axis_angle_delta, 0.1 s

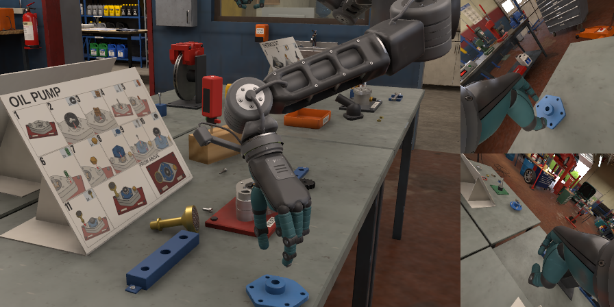R 441 -417 388, 1 0 -100, 100 2 1, 13, tips 17 27 107, 17 67 108, 6 43 74, -10 41 66. L 368 794 67, 0 0 -100, 57 -82 0, 26, tips 15 -18 124, 15 -76 125, 6 -43 74, -10 -40 66. Base. Camera 397 1468 417, 6 -96 -29, -100 -6 1

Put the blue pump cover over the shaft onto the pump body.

right position: 0.0 0.0 0.0
left position: -0.1 0.9 -1.8; rotation: 0.00 -0.14 0.99 0.4; gripper: 2.6; thumb: 0.0 0.0 0.0; index: 0.0 0.0 0.0; middle: 0.0 0.0 0.0; ring: 0.0 0.0 0.0
